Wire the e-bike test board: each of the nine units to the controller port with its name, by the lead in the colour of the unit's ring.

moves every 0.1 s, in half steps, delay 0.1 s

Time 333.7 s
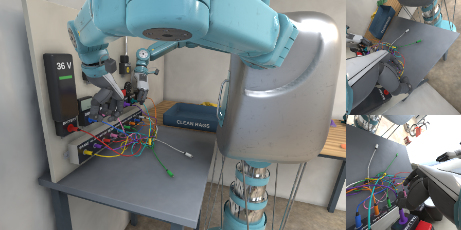C517 R466557474477597506534514407012t518528606i517566607m507543574e523478518 L456545376474594478460469414012t518472606i518434608m506456574e500482313

R522510486513466492500
R521510487514466493500e484514474
R521512487514466493500e486522478
R520512489516466494500e486524478
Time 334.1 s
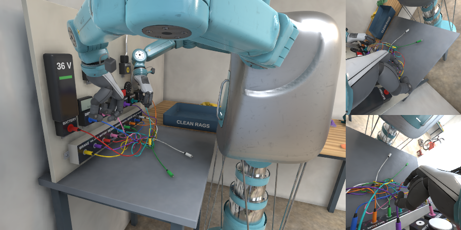C517 R471559471481598511557520421012t518528606i517566607m507543574e520480513 L456545376474594478460469414012t518472606i518434608m506456574e500482313

R521512487516464494500e487522477
R521514487517464497500e488514475
R520514489516466498500
R520514489517466500500e490508476
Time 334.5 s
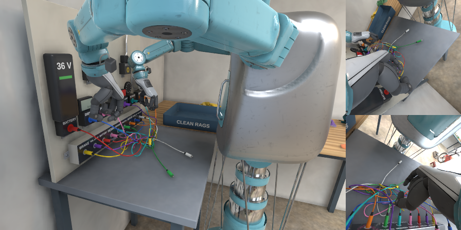C517 R475562469480596517576526441012t518528606i517566607m507543574e517483508 L456545376474594478460469414012t518472606i518434608m506456574e500482313

R518516488517466500500e493510478
R517518490516466501500
R517518490517466504500
R518518491517466504500e493508481
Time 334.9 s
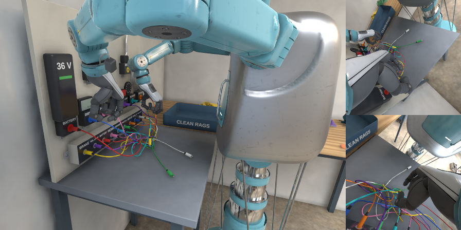C517 R479566467474594523588532466012t518528606i517566607m507543574e515484502 L456545376474594478460469414012t518472606i518434608m506456574e500482313

R517518490515466506500e494512484
R517520490515464506500e496510485
R517520490514464507500e495514487
R516522491513466509500e496510488
